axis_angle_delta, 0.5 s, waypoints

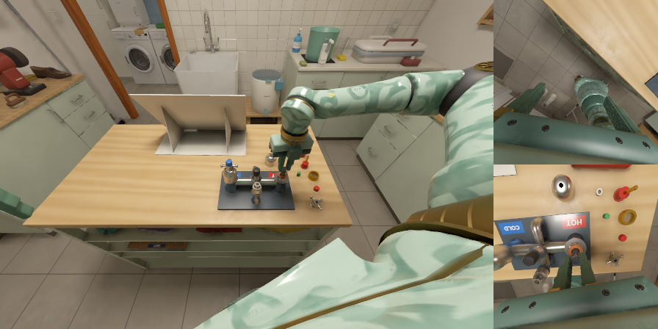R 389 -306 131, 0 1 -100, -32 -95 0, 16. L 413 303 281, 0 0 -100, 0 -100 0, 110. Base. Head -27 48. Camera 130 -36 538, 59 -30 -75, -45 -89 0

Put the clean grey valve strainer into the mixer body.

right position: 0.1 0.0 -0.7; rotation: -0.25 0.07 0.97 1.1; gripper: 0.0
left position: 0.0 0.0 0.0
base: 0.0 0.0 0.0
